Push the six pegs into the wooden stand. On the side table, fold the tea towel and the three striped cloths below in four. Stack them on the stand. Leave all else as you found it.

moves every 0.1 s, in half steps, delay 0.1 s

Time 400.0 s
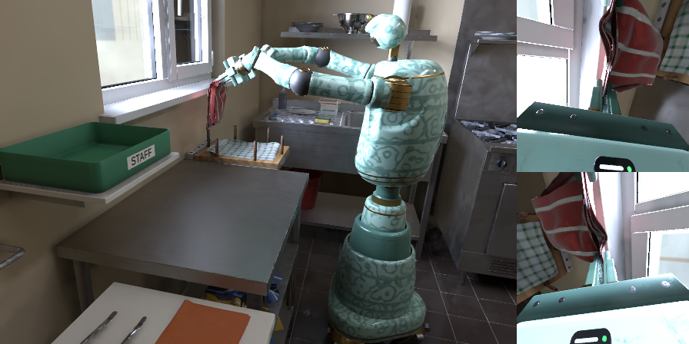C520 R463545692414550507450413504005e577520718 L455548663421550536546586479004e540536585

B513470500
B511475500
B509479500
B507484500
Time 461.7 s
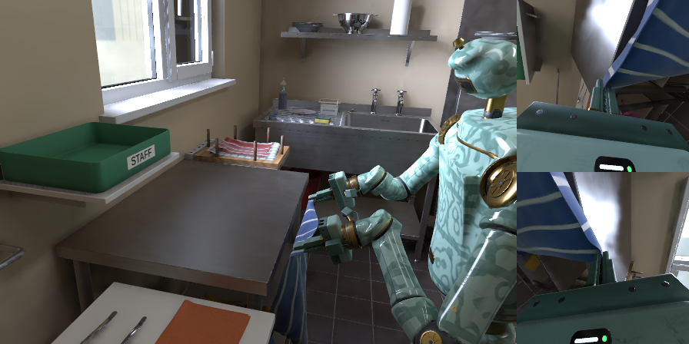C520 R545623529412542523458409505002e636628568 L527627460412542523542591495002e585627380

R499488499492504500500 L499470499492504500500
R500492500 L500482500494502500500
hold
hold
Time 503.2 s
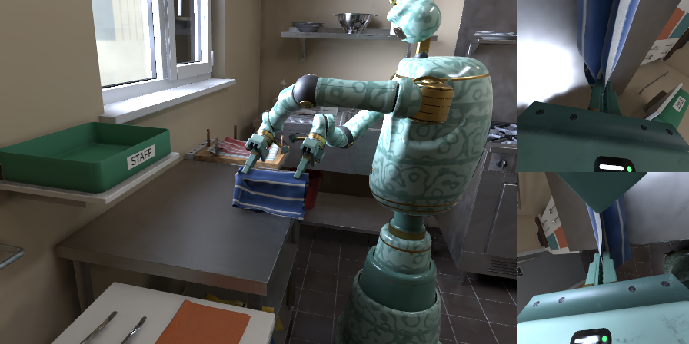C520 R534610539456571445518567572004e591596628 L491611549456571445481433428004e538535520

hold
hold
R503508508 L503508508
R506518520 L505520518
R509528531500500500500 L508530532501502501500
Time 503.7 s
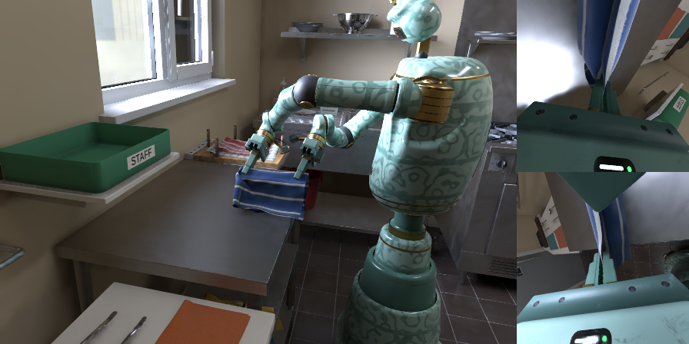C520 R534610539456571445518567572004e592596629 L491611549456571445482433428004e538536521

R511534538 L509534539e512550525
R511538541501500499500 L511536544e518556531
R511538544503500500500 L511538544503500500500
R511534544503500500500 L511534544e528548538
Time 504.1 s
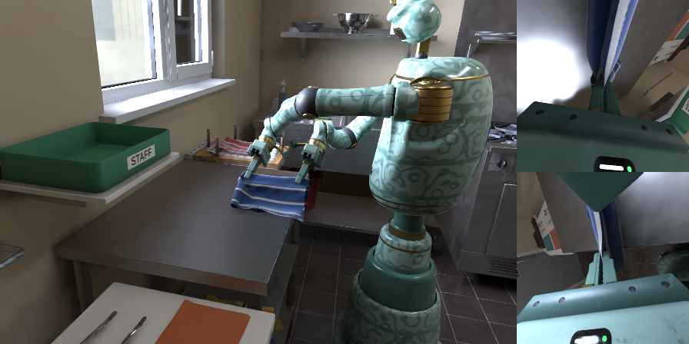C520 R536618547456572446519566573004e598599635 L493619558456572446481434427004e541546527

R512534542 L512532542e532550539
R511530541 L511530538501502501500e535542542
R509526537501500499500 L508526535
R508520527 L508520530
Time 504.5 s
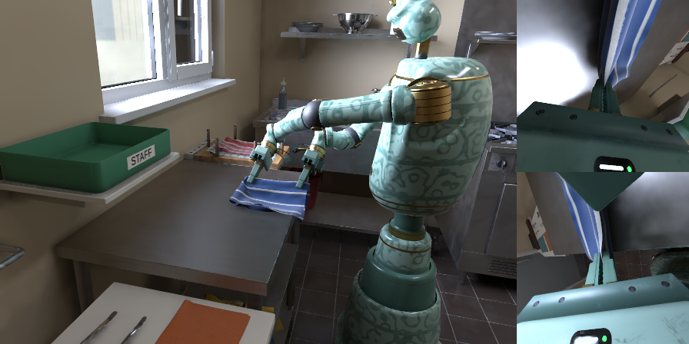C520 R538625557456573447519565574004e604599643 L496626567457573447481435427004e548556536

R506514520 L506514522501500501500
R503506511 L503506511
hold
hold
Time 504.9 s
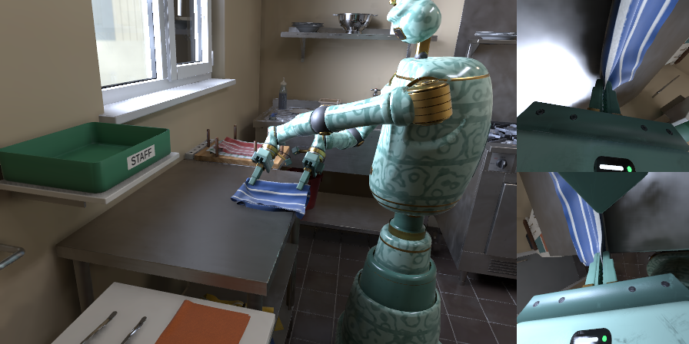C520 R540629561457573447519565574004e607599647 L497630571456573447481435426004e555561543

hold
L500498500
R501498499501500501519 L500498500501500499519
R501496499 L501496501
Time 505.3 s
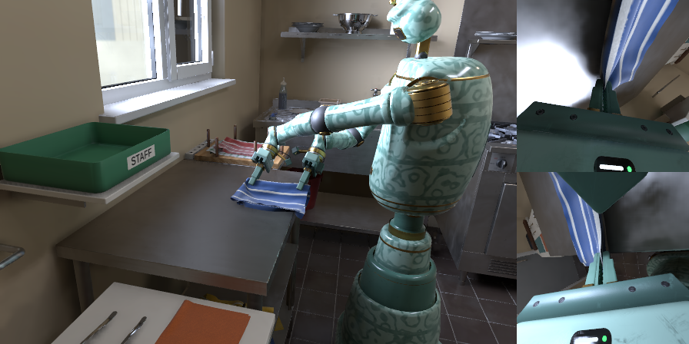C520 R539629561457573448519564574004e607599647 L497630572456573447481435426004e555561543

R501492501500500500536 L500492500500500500539
R502492504 L501490501
R500492503 L501492501
L501496501
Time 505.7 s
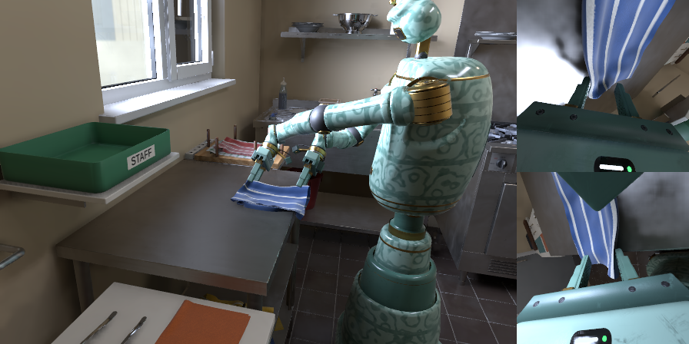C520 R540628562456573448519564574045e607599647 L497628572457573448481436426045e554560542

R501498499
hold
hold
hold
R503480508507500498500 L503480508507500498500
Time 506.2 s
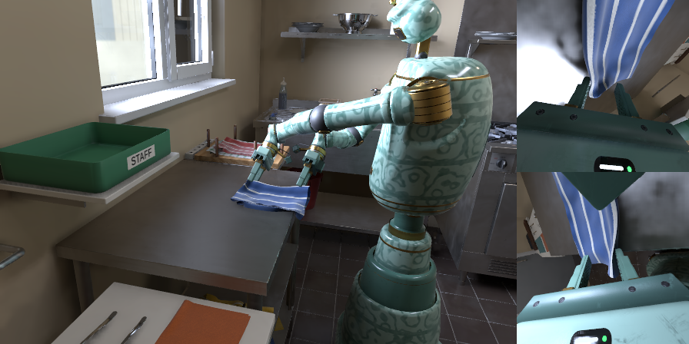C520 R540627562456573448519564574045e607599647 L497628572457573448481436426045e554559543

R506460520514500497500 L506460520514500497500
R506446528521500495500 L506444528521500495500
R508440532528498494500 L509440531527500495500
R508454530530494498500 L506452522528496497500
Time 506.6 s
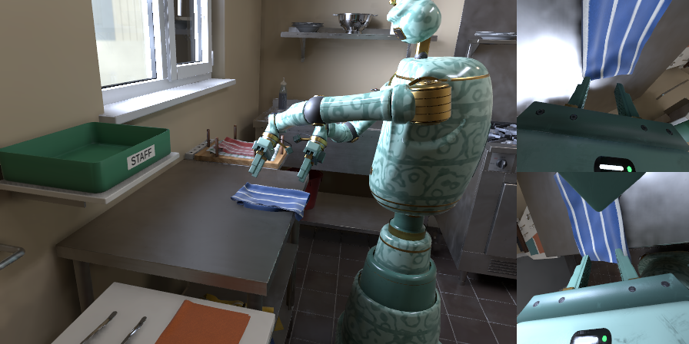C520 R541618566459580457521554581045e602595649 L498619577458580457479446419045e548553538

R506474522528490502500 L503470508527490501500e472462462
R505486518527486504500 L501480499526486505500
R502488516527484506500 L503484494524486507500
R502490516526482508500 L501486490524486507500
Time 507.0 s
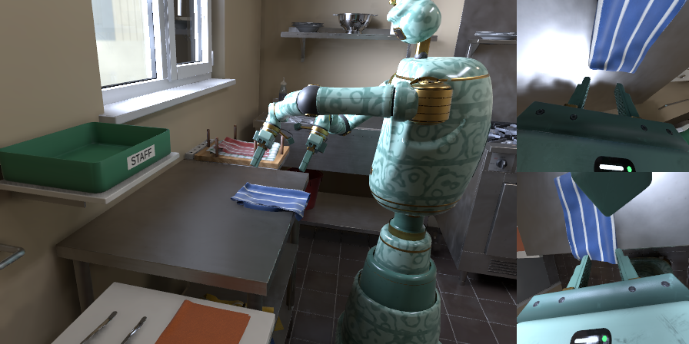C520 R542613571460587471513537592045e594587650 L499613579459587471487463408045e542544529

R502490516526482508500 L498486487523484508500
R500492514526482508500 L500488486523484508500
R499492513526482508503 L501490484523486508503
R499492513526484508500 L501490482524486507500
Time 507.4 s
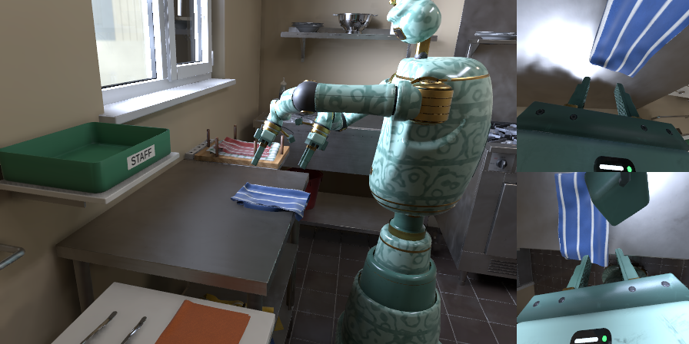C520 R542611574458589481500521598045e589583650 L499611576457588481498477403045e537540519

R497492511524484507500 L502490480524486507500
R497492511526482508500 L504490479523486508500
R497494511526482508500 L504492479523484508500
R497496511524484509500 L502492480523484508500
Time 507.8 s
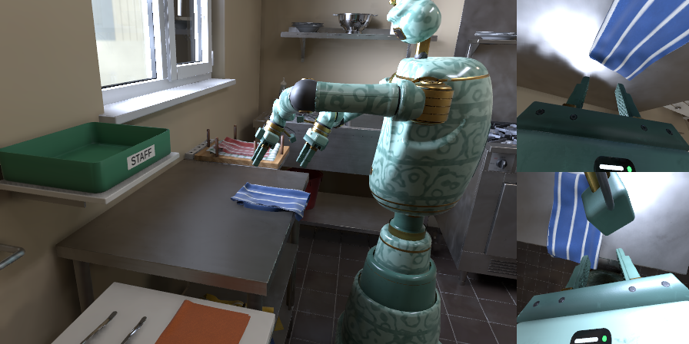C520 R541609577454589494484499599048e585579649 L499608572453588493510498401048e534537508

R496494513524484509500 L502492480524486507500
R497494511526484508500 L504494482524486507500
R496496510526484508500 L504496482523486508500
R495498511526482508500 L505496483523484508500
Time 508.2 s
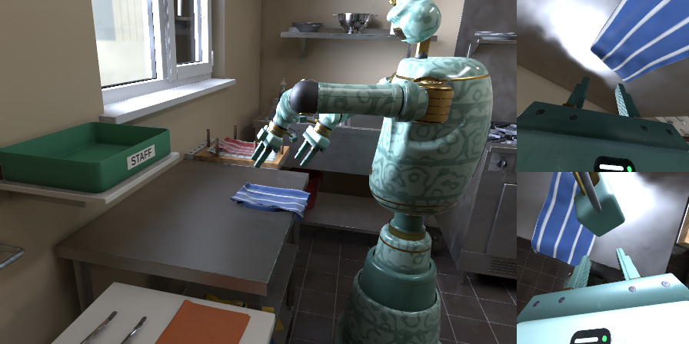C520 R540608580449586504473479594048e582576647 L500607568448586504521517404048e533537498

R496496513524482507500 L507496487523484508500
R496496513523484508500 L507496490523486508500
R496496513524484509503 L508496491523486508503
R495496511524482509500 L510498496524486507500
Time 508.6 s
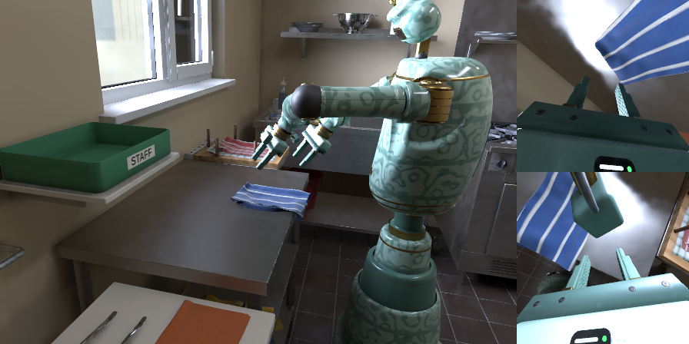C520 R539608583443581512463461584049e581574647 L501606565442581513530535411048e533538490

R495498511524482509500 L511500497524488507503
R495500511523482511500 L513502498524490507500
R495500511521480512503 L516502498524490507500
R493502513520480511500 L518504498524490507500
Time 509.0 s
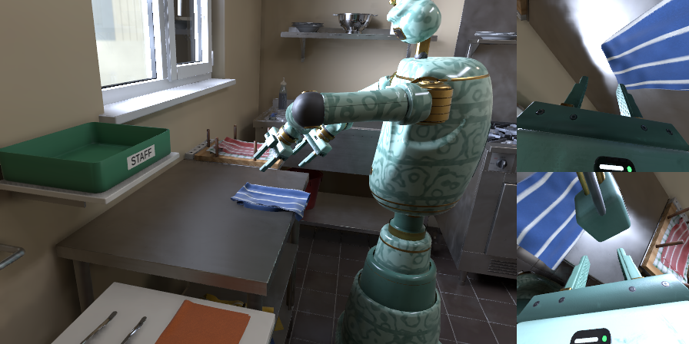C520 R538607585435574517455444570054e580572647 L503606564437575522536552423053e534542484

R490504513520480511500 L521506498526490505500e507526479
R490506513521480512500 L520508497526490505500e508526477
R492506512521480512500 L521510495526490505504
R492508512521480509500 L524512495524490507500
